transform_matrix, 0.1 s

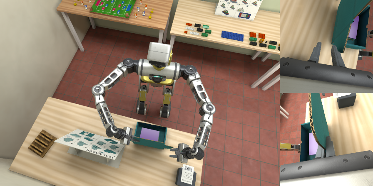R 554 -78 979, 3 77 -64, 100 -5 -1, 3. L 603 162 960, 0 -58 -82, -100 5 -4, 29. Base. Camera 767 -1 2188, -42 -9 -90, -15 99 -2
right matrix: 0.038 0.999 0.029 0.554 0.637 -0.047 0.770 -0.078 0.770 -0.010 -0.638 0.979; gripper: 0.003
left matrix: -0.061 -0.998 0.001 0.603 -0.815 0.049 -0.578 0.162 0.576 -0.036 -0.816 0.960; gripper: 0.029
base: 0.000 0.000 0.000

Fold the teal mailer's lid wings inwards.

right matrix: 0.039 0.999 0.029 0.553 0.638 -0.047 0.768 -0.077 0.769 -0.011 -0.639 0.975; gripper: 0.000
left matrix: -0.059 -0.998 0.001 0.587 -0.809 0.047 -0.585 0.156 0.584 -0.035 -0.811 0.959; gripper: 0.040
